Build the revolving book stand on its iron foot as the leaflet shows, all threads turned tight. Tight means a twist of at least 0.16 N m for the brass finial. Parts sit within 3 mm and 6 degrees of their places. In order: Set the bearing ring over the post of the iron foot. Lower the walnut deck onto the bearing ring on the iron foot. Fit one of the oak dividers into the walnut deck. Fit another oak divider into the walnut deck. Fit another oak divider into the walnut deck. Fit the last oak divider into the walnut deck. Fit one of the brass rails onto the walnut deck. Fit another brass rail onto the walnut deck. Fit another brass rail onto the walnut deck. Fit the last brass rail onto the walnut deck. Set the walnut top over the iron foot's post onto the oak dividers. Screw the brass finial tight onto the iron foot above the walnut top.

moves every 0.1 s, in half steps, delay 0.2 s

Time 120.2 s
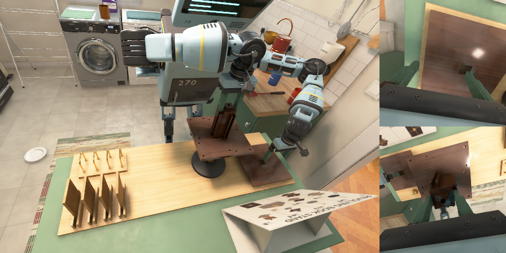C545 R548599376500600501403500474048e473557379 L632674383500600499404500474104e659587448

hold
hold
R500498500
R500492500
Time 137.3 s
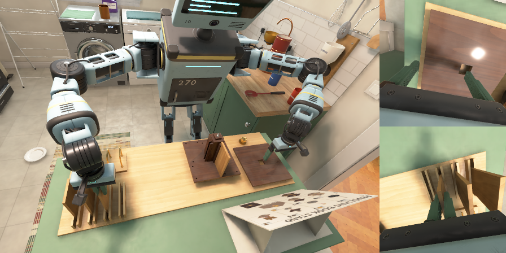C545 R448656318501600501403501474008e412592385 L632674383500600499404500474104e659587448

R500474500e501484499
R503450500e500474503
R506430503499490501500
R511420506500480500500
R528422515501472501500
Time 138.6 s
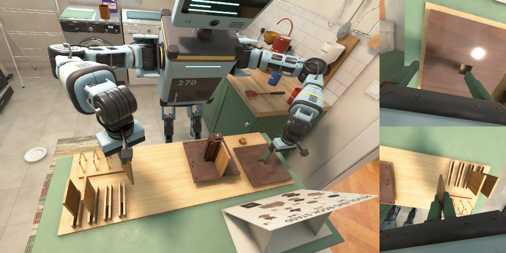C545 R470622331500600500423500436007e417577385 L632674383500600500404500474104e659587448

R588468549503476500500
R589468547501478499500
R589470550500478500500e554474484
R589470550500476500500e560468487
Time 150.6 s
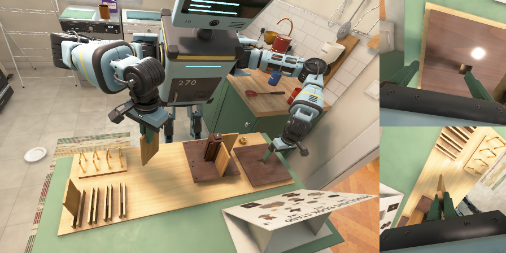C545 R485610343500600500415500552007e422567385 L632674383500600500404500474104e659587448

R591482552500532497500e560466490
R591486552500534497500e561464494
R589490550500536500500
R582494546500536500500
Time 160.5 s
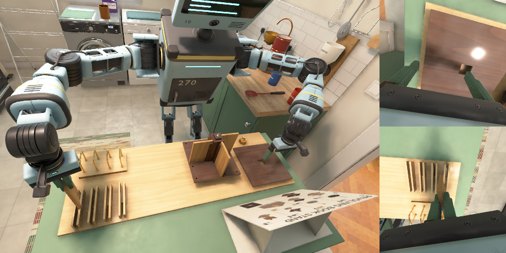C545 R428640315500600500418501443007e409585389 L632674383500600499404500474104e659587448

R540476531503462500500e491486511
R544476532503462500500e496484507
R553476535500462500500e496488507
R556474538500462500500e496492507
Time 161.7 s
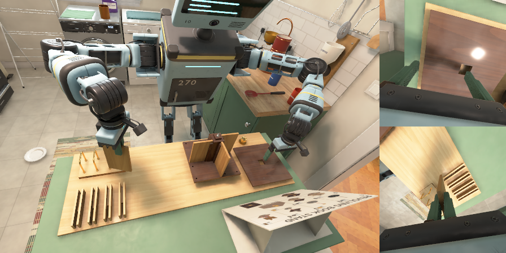C545 R463624340500600500491500400007e407577392 L632674383500600500404500474104e659587448

R574476551503462500500
R574476551501462499500e533476482
R575476553501462499500e534472484
R574476554500462500500
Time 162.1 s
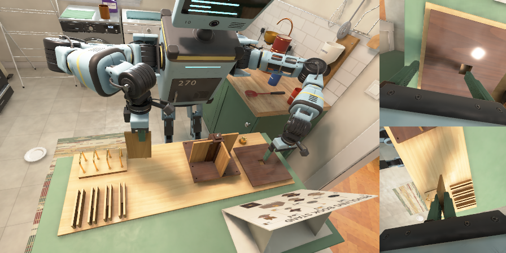C545 R479618351500600501520501402007e412574389 L632674383500600499404500474104e659587448

R574478554500462500500
R572478553500462500500
R571480551501462499500e550474483
R570480550501462499500
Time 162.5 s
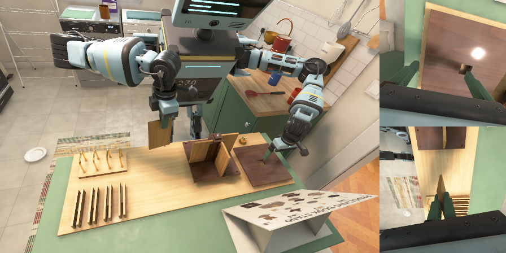C545 R495613363500600500548500412007e421569385 L632674383500600499404500474104e659587448

R568480548500462500500
R567484547500462500500
R565486545501462499500
R561486544501462499500e558480492
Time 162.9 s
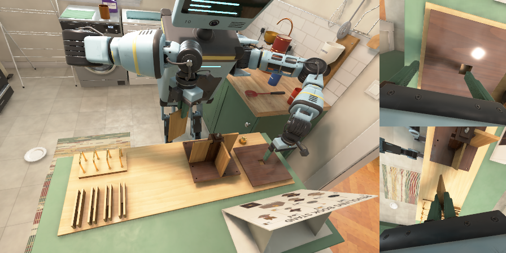C545 R510609374499600500571501430007e433563381 L632674383500600499404500474104e659587448

R557488542500462500500
R554490540500462500500
R551494537500462500500
R549494534500464497500
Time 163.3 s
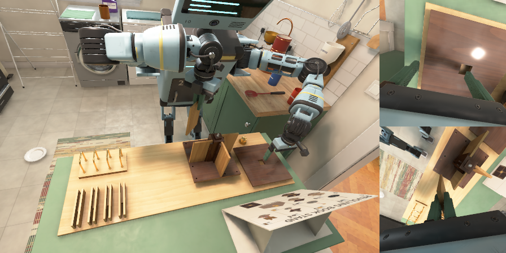C545 R523606383499600500588501453007e446560379 L632674383500600499404500474104e659587448

R543496531500462497500
R538498528500462500500e542498498
R533500523500462500500e540496501
R531502521500462500500
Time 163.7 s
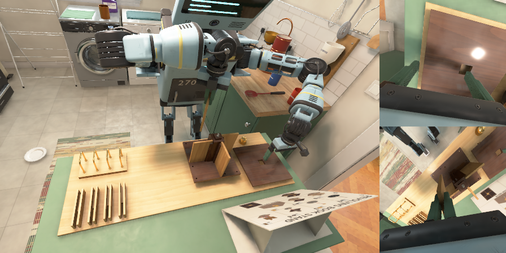C545 R533605390500600500598500480007e457560377 L632674383500600499404500474104e659587448

R522506518500462500500
R515508513500464500500
R510514507500466500500
R507522504500472500500
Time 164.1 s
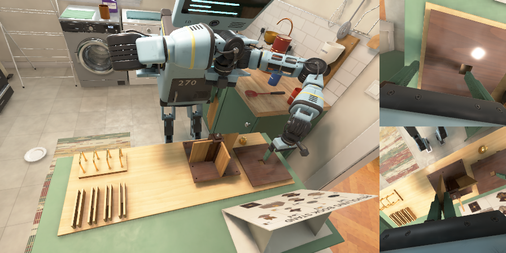C545 R539606394499600500600500509007e465560377 L632674383500600499404500474104e659587448

R503530503500484500500
R500532500e497512494
R499520499
hold
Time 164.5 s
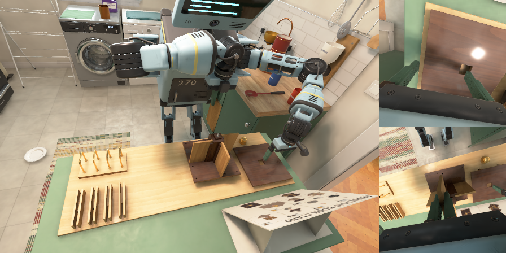C545 R540611395499600500597501526007e468564375 L632674383500600499404500474104e659587448

R499500501500500500500
hold
R500500500
hold
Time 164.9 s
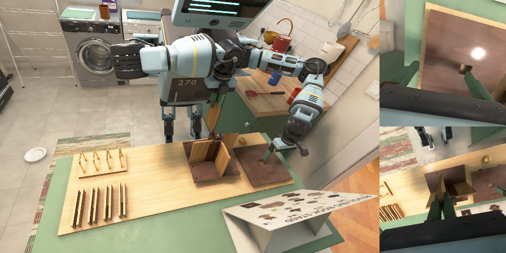C545 R540613395499600500597500526007e467565375 L632674383500600499404500474104e658587448

R501502499
R500506497
R500510497
R499514499
R500512500
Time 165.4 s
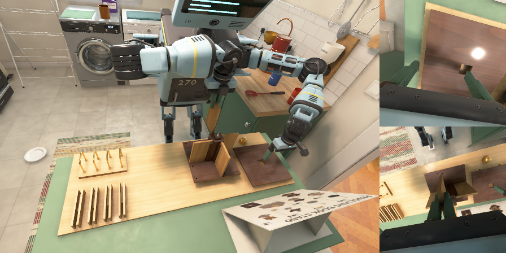C545 R540614395499600500597501526007e467565374 L632674383500600499404500474104e659587448

hold
hold
hold
R500532500
R500564500
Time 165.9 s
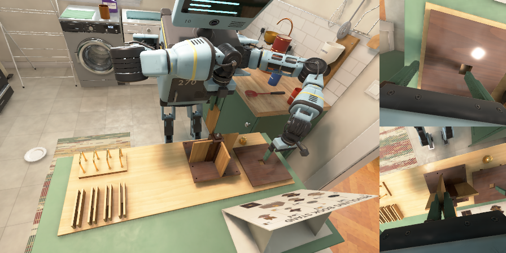C545 R540616395499600500597500526007e467567374 L632674383500600499404500474104e658587448

R499578499e500536489
R500576500e499532490
R500572500e502536490
R500564500e503534492
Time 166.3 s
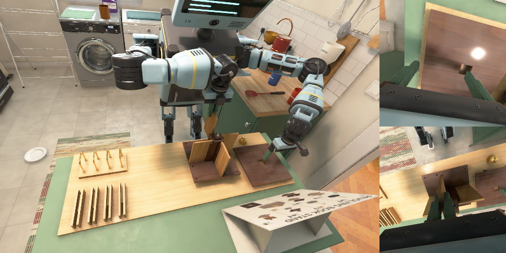C545 R540627394499600500597501526007e467572372 L632674383500600499404500474104e659587448

R499554499500498500500e499528493
R500538497
R501526499
R500518500
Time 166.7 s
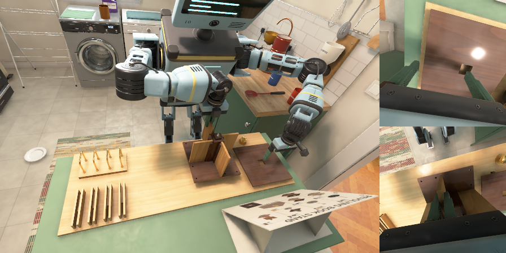C545 R540641394499600500597501526007e468579370 L632674383500600499404500474104e659587448

R500508500
hold
hold
R500504500
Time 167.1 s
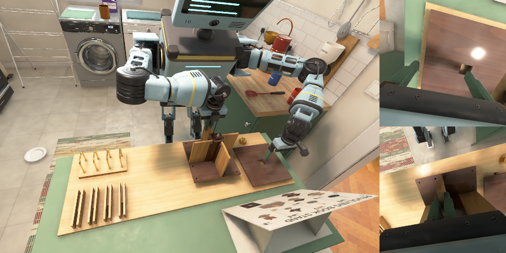C545 R540645394499600500596501526007e468582370 L632674383500600499404500474104e659587448

R500508500500500500515
R500506500
R500502500
hold
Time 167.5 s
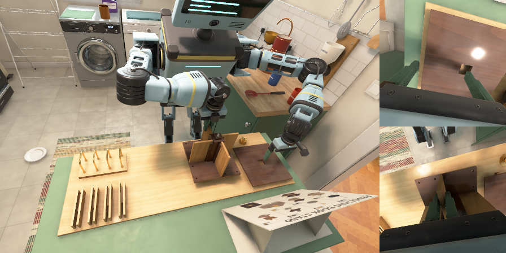C545 R540646394499600500596501526020e469582370 L632674383500600499404500474104e659587448

R500496500
R500476500
R499452499
R494426497
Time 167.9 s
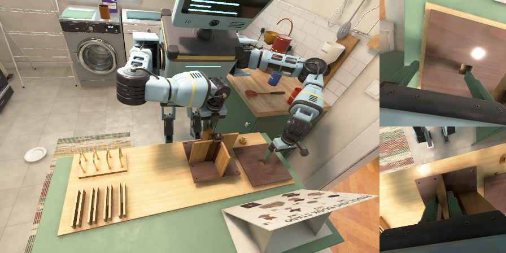C545 R540646394499600500596501526022e469582370 L632674383500600499404500474104e659587448

R483412494e477450511
R454424486e446456510
R424448478500500500506e416478508
R407476472e398500509
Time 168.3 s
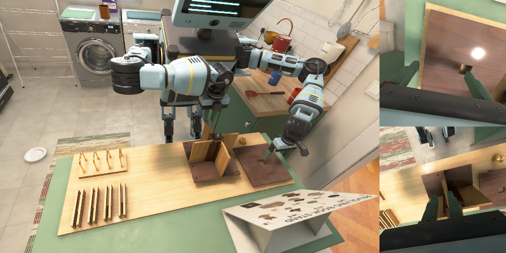C545 R539632393500600500596500526022e466575371 L632674383500600499404500474104e659587448

R402492469e394510513
R400508471e392520520
R402514472e396522527
R403520471
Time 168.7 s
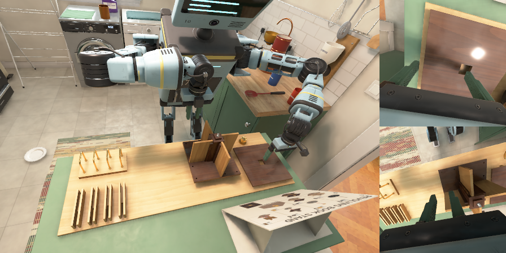C545 R517625387500600500596500526028e445573374 L632674383500600499404500474104e659587448

R403524471
R404528472
R406532471
R406536474
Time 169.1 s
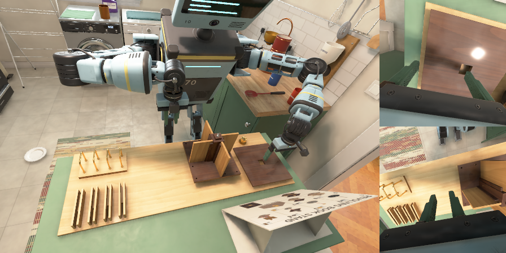C545 R496629381500600501596500526028e422580381 L632674383500600499404500474104e659587448

R406536474e425530563
R407538472e429524568
R410542472
R412546474
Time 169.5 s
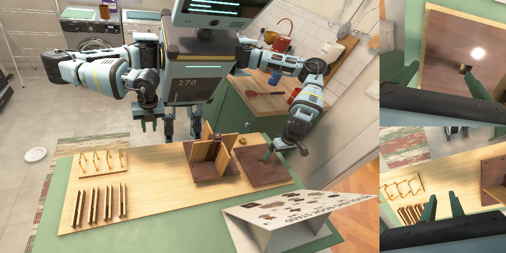C545 R475637375500600501596500526028e403587394 L632674383500600499404500474104e659587448

R414550474
R419556475
R427560478
R452558488
